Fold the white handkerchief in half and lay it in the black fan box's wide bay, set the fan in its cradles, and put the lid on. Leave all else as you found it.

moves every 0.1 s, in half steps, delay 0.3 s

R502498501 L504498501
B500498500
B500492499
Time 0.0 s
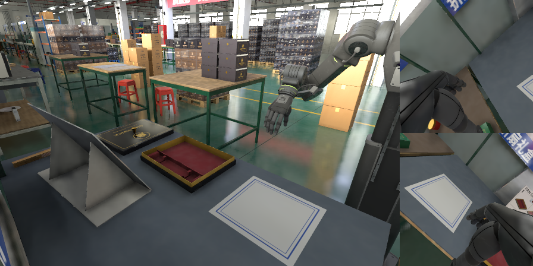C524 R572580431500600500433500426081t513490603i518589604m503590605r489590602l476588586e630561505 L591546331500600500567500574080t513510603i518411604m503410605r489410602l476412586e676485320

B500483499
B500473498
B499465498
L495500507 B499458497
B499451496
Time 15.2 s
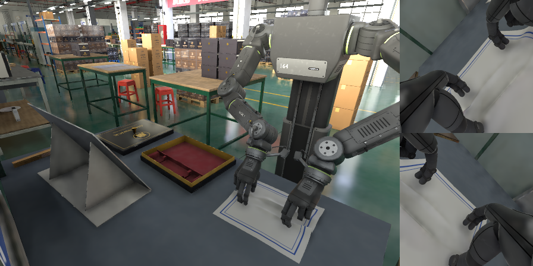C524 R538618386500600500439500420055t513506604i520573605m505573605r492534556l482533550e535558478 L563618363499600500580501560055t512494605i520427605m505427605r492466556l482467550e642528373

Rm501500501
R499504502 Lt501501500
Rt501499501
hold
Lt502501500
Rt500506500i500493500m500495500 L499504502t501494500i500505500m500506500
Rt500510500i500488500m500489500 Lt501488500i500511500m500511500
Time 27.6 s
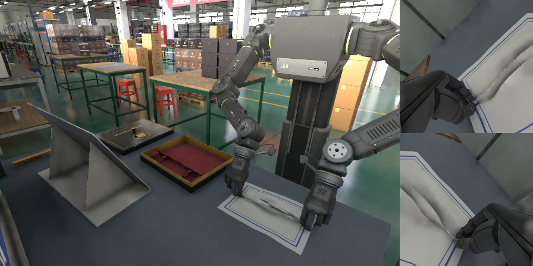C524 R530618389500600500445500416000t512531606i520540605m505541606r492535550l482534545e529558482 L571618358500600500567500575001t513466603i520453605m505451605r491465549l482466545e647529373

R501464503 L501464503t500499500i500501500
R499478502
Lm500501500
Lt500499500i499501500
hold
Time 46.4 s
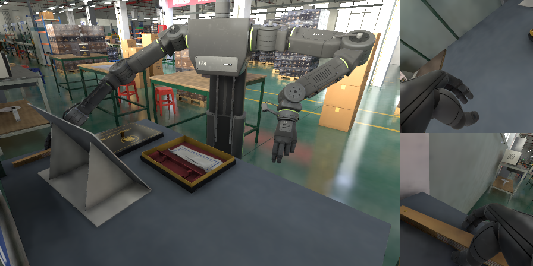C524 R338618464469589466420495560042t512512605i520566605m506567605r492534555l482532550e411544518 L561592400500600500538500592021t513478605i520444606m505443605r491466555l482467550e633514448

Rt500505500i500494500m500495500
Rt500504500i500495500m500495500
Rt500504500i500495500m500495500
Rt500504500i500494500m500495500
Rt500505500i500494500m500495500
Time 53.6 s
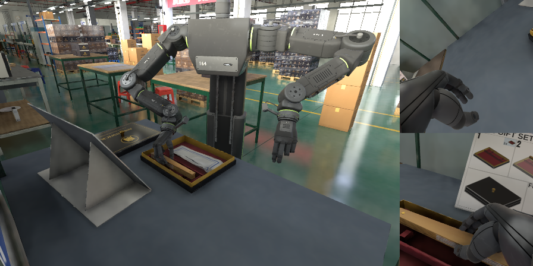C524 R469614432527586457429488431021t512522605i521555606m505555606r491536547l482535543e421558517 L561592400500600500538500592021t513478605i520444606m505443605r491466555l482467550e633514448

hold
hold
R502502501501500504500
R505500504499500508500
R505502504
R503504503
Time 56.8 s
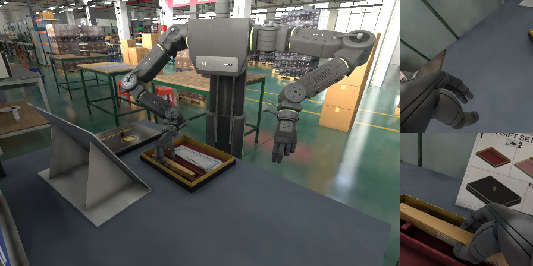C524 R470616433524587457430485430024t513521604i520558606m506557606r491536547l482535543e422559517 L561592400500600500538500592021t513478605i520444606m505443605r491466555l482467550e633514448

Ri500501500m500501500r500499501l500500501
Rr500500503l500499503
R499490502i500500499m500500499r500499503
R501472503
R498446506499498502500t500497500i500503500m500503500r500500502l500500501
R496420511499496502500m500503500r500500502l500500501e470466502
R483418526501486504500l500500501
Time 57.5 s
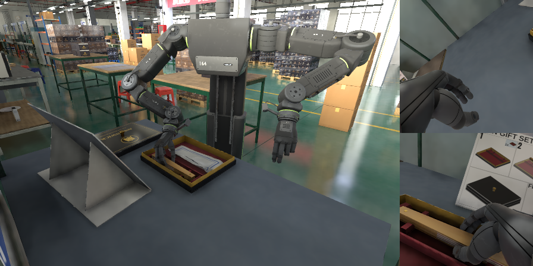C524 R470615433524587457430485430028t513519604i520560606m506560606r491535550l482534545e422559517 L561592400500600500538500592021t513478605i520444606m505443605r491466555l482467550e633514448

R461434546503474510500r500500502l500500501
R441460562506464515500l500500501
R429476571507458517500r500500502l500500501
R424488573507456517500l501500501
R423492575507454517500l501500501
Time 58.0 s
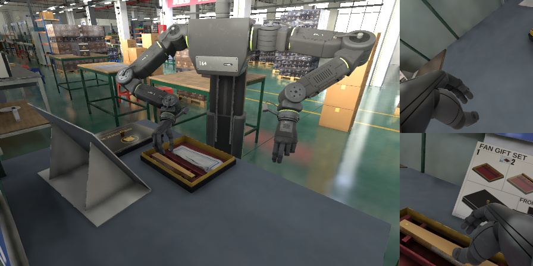C524 R468602436524588459435483426034t513517604i520563606m506562605r492535552l481534547e416552520 L561592400500600500538500592021t513478605i520444606m505443605r491466555l482467550e633514448

R425494576507454515500r500499501
R425492576507454515500l500500501
R425492576507454517500
R425492576507454517500r500499501
R425494576507454517500
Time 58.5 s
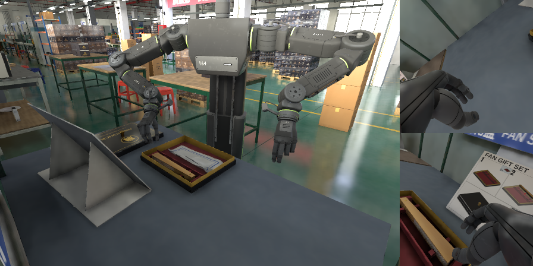C524 R453599450524592470463480409034t513516604i520563606m506562605r492535554l482534548e404535537 L561592400500600500538500592021t513478605i520444606m505443605r491466555l482467550e633514448

R427494576507454517500l500499501
R433496570506458515500
R447494556504466512500
R458496543503474510500l501500500
R465496534504480508500
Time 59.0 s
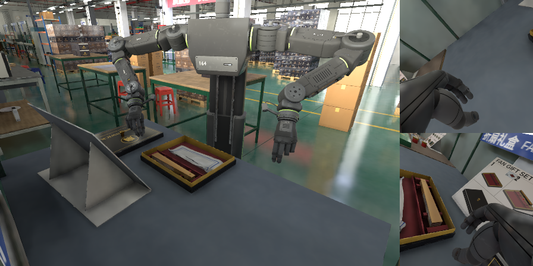C524 R437598466520596482496482402034t513516604i520563606m506562605r492533556l482534549e401519552 L561592400500600500538500592021t513478605i520444606m505443605r491466555l482467550e633514448

R465498534504480508500
R463496540503476510500
R456496546502472511500
R453494551502466511500e515492537 Le499500502
R444492559504462512500e517494537
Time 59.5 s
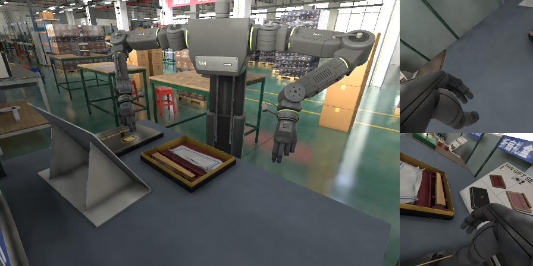C524 R427598475515598489517486402034t513516604i520563606m506562605r492533556l482533550e403512559 L561592400500600500538500592021t513478605i520444606m505443605r491466555l482467550e633514448

R439494566504458514500e519498538
R436502569506456515500
R440514564506460515500
R456528546505472510500
R476534526504484508500
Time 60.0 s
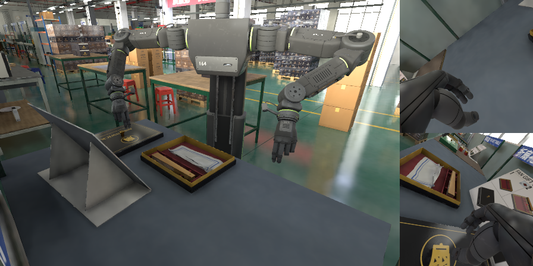C524 R416597486509599494539491409034t513516604i520563606m506562605r492533556l482533550e405510567 L561592400500600500538500592021t513478605i520444606m505443605r491466555l482467550e633514448

R492528512
hold
hold
hold
hold
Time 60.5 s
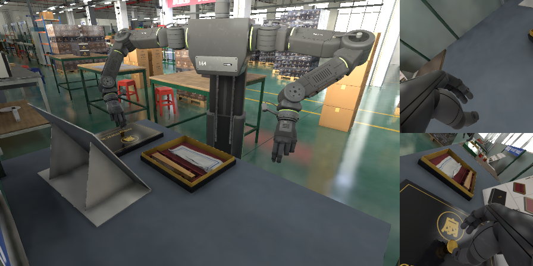C524 R407602494503600497556496418034t513516604i520563606m506562605r492533556l482533550e405510567 L561592400500600500538500592021t513478605i520444606m505443605r491466555l482467550e633514448

hold
hold
hold
R503498499
hold
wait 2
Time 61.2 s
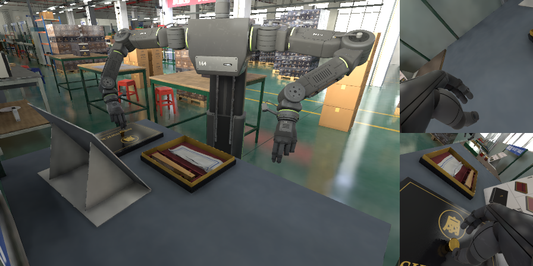C524 R407603495502600498557497418034t513516604i520563606m506562605r492533556l482533550e405511567 L561592400500600500538500592021t513478605i520444606m505443605r491466555l482467550e633514448

R502512501498500499500
R502524501
R501538503
R499544502
R501542503
R501536503499500502500
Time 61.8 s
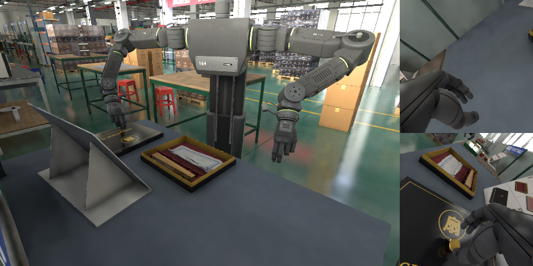C524 R408604494503600497557496418034t513516604i520563606m506562605r492533556l482533550e405511565 L561592400500600500538500592021t513478605i520444606m505443605r491466555l482467550e633514448

R501524503
hold
hold
Rt500503500i500496500m500497500
Rt500508500i500493500m500492500
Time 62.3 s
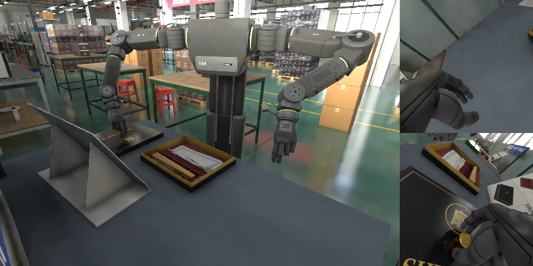C524 R408612494502600497557496418034t513516604i520563606m506562605r492533556l482533550e403513559 L561592400500600500538500592021t513478605i520444606m505443605r491466555l482467550e633514448

Rt500510500m500490500
Rt500504500i500493500m500495500
Ri500494500m500496500
Rt500503499i499497499m500499499r500501499
Rt500508498i499497499m500497499r500500498l500500498
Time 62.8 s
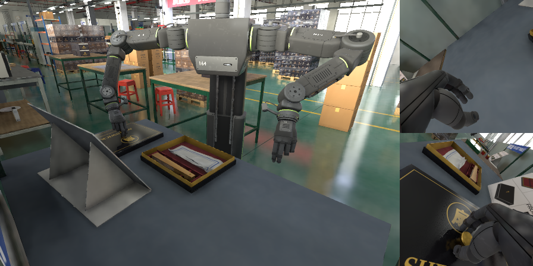C524 R408613494502600497557496418022t513522604i520557606m506556605r492533556l482533550e403513559 L561592400500600500538500592021t513478605i520444606m505443605r491466555l482467550e633514448

Ri499498499r500500497
Rt500509498i500497499m500497499
Rt500504499i500498499r500500498l500500498
Rr500500498
Rr500500498l500500498
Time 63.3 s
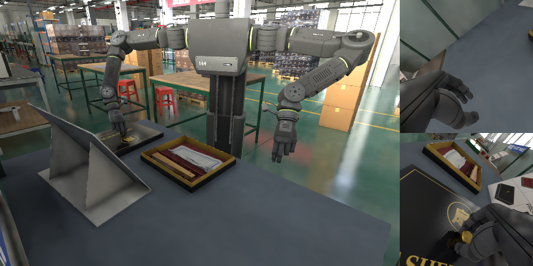C524 R408613494502600497557496418014t513525604i520552605m506552605r492534554l482533549e403513559 L561592400500600500538500592021t513478605i520444606m505443605r491466555l482467550e633514448

Rt500505499r500500498l500501498
Rr500501498
hold
Ri500498500m499496499l500501499
Rr500501499
R502488501t500506499
R502472501i499497499r500501499
R502444501t500507498m500496498l500500499
R502414501i499496499m500495498r500501499
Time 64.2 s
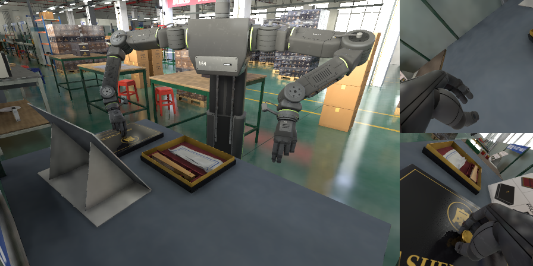C524 R408613494502600497557496418012t513526604i520551605m505551605r492535549l482535544e403513559 L561592400500600500538500592021t513478605i520444606m505443605r491466555l482467550e633514448

R520404492500508500500t501507498
R550418473500520500500
R576446457500530500500t501508498r499500499
R588470448500536500500
R590486447500536500500
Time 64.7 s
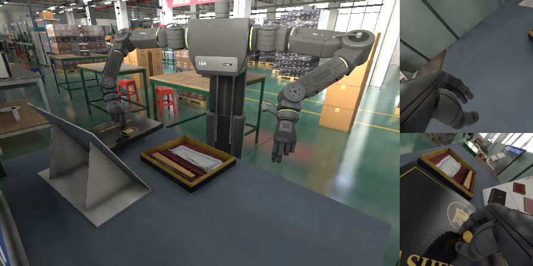C524 R409600494502600497555496417011t513527604i519550605m505551605r492536548l482535543e406510568 L561592400500600500538500592021t513478605i520444606m505443605r491466555l482467550e633514448

R590492448499536497500
R592496449499534497500t500506498
R590496448498536499500
R596496442497540501500i500497499
R603496434496544501500
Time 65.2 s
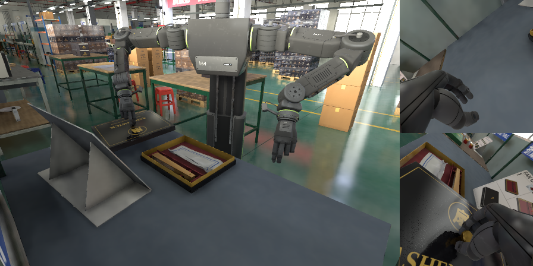C524 R426595484501600498534498406011t513527604i520550605m505551605r491536547l481535543e405509567 L561592400500600500538500592021t513478605i520444606m505443605r491466555l482467550e633514448

R611494428496548501500t500507498
R618494427494550500500m500495498
R620494427496552501500
R620496429496550499500
R601496442498544499500
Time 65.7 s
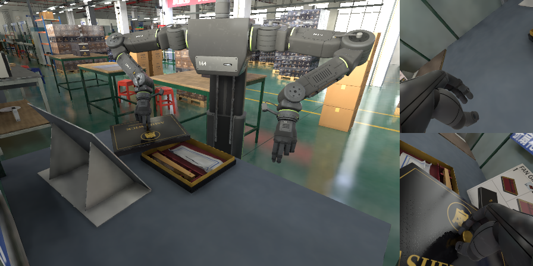C524 R446595472500600498506498400011t513527604i520550605m505551605r491536547l481535543e400516549 L561592400500600500538500592021t513478605i520444606m505443605r491466555l482467550e633514448

R583498455501536498500e545540352
R576498465501528496500e551464321
R561498470501526498500e580368269
R550496466499532502500e627328254
R536496462500542506500e660332282 Le497500497
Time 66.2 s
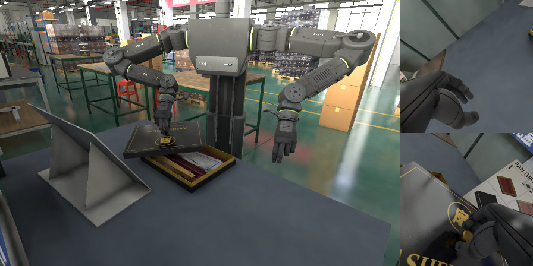C524 R467595459500600497475497403011t513527604i520550605m505551605r491536547l481535543e405532517 L561592400500600500538500592021t513478605i520444606m505443605r491466555l482467550e633514448

R535494459502548507500e670374339
R538494462502550505500e652420390
R538494469501550503500e625452427
R533496473501550503500e600470450
R529496476500550500500e589480463
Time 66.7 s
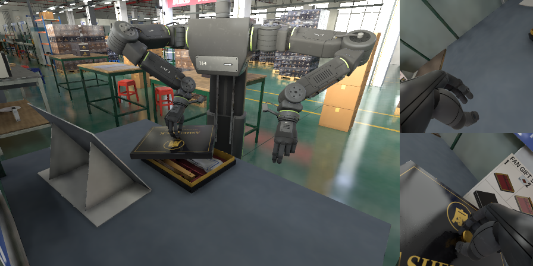C524 R479595452499600496452496412011t513527604i520550605m505551605r491536547l481535543e429506475 L561592400500600500538500592021t513478605i520444606m505443605r491466555l482467550e633514448

R527496476500550500500e573486472
R527496476500550500500e569490477
R525500477500546500500e559498482
R520510484500538500500e545508486
R514522490500526500500e533522490
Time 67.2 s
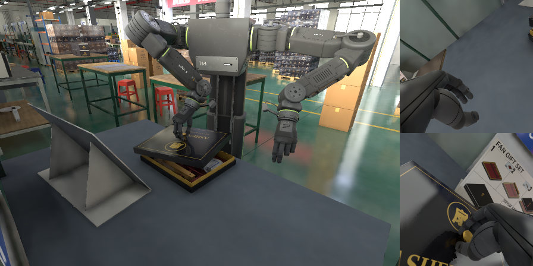C524 R485595446497600497424496435011t513527604i520550605m505551605r491536547l481535543e451499464 L561592400500600500538500592021t513478605i520444606m505443605r491466555l482467550e633514448

R506520496500516500500e519522494
Re510514497
hold
R499500504
hold
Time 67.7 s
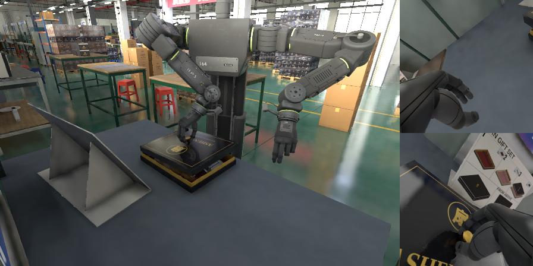C524 R489598442496600499412496453011t513527604i520550605m505551605r491536547l481535543e460501461 L561592400500600500538500592021t513478605i520444606m505443605r491466555l482467550e633514448

hold
hold
hold
R496496505
hold
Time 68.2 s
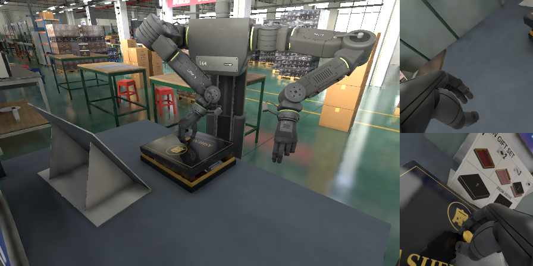C524 R489599442496600498412496453011t513527604i520550605m505551605r491536547l481535543e460502461 L561592400500600500538500592021t513478605i520444606m505443605r491466555l482467550e633514448

hold
R499498504
hold
hold
R499502502501498503500
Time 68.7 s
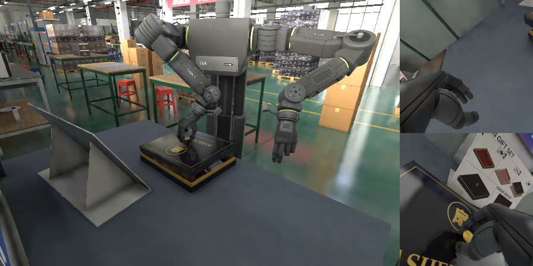C524 R488598443496600498412496453011t513527604i520550605m505551605r491536547l481535543e460502461 L561592400500600500538500592021t513478605i520444606m505443605r491466555l482467550e633514448

R499504502
R499508502502498505500e518502496
R500508500502500507500
R500510500504500508500
R499510502504500508500
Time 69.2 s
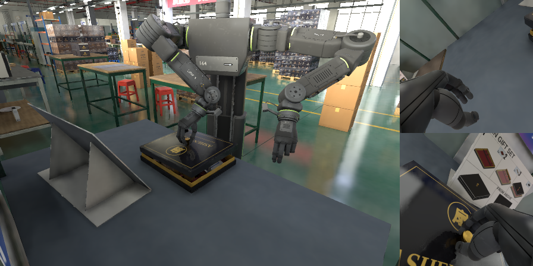C524 R488599443495600499412495453011t513527604i520550605m505551605r491536547l481535543e460502461 L561592400500600500538500592021t513478605i520444606m505443605r491466555l482467550e633514448

R499510502502500507500e520506496
R499508502502500505500e520504496
R499504502501500504500
hold
hold
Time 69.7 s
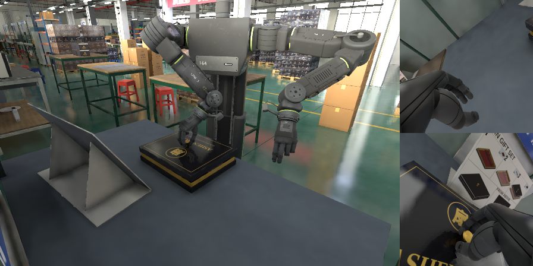C524 R488602442490600501412492452011t513527604i520550605m505551605r491536547l481535543e464504460 L561592400500600500538500592021t513478605i520444606m505443605r491466555l482467550e633514448

R499498502
hold
hold
R499504504
R499510504500498500500
R499516504
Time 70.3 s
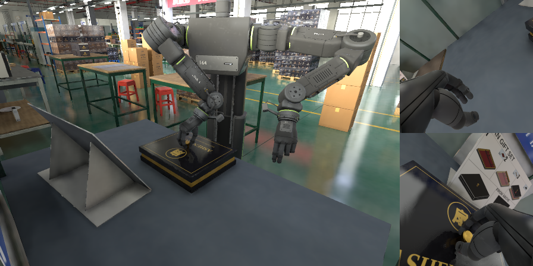C524 R488602442489599501412491453011t513527604i520550605m505551605r491536547l481535543e466504460 L561592400500600500538500592021t513478605i520444606m505443605r491466555l482467550e632514448

R499520502
R499522502500500500500
R499522502
hold
R499506502
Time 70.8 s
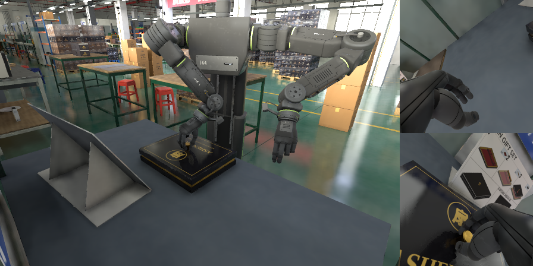C524 R488605442489599502413491452011t513527604i520550605m505551605r491536547l481535543e466506459 L561592400500600500538500592021t513478605i520444606m505443605r491466555l482467550e632514448

R499502504
Rt501507499m500494498
hold
hold
Rt500503499i499499500m500497499
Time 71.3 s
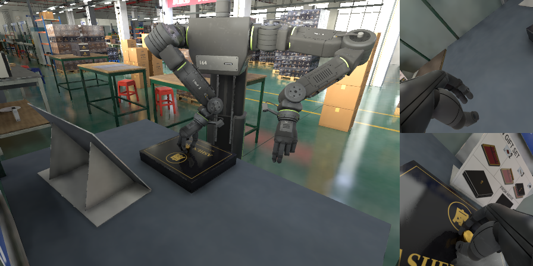C524 R488608442489599502413491452010t513528604i520549605m505551605r491536547l481535543e467509459 L561592400500600500538500592021t513478605i520444606m505443605r491466555l482467550e632514448

R499500502t500500499i500500501m499500500
Rt500499500i500501500m500501500
Rt500498500i500502500m500502500
Rt500498500i500503499m500503500
R499496504t500497500i500503500m500503500
R499484504t500492500i500509500m500508500r500500501l500500501
R499470504r500498505l501498503
R499448504500498500500i500507500m500506500l501498505e493454502
R499430508501496498500r500499503l500499502e488434504
R496416524499490496500r501500502l500500501e480422510
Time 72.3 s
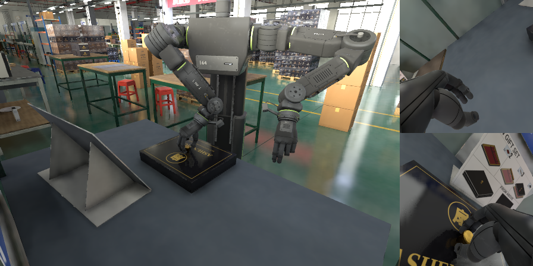C524 R488608442489599502413491452017t513524604i520553605m505554605r491536547l481535543e467508459 L561592400500600500538500592021t513478605i520444606m505443605r491466555l482467550e632514448

R492412542498482493500l500500501
R491420556497476490500i500501500r500500502l501499502
R490430560498474489500l501499502
R492446554498478489500r500500502l500500501
R492462542499484491500r500500502l500500501
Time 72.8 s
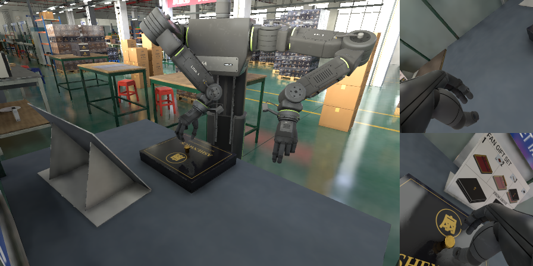C524 R488596444490599501414492449031t513518604i520561605m505561605r492534552l482533547e463496461 L561592400500600500538500592021t513478605i520444606m505443605r491466555l482467550e633514448

R495478526499490496500
hold
hold
hold
hold
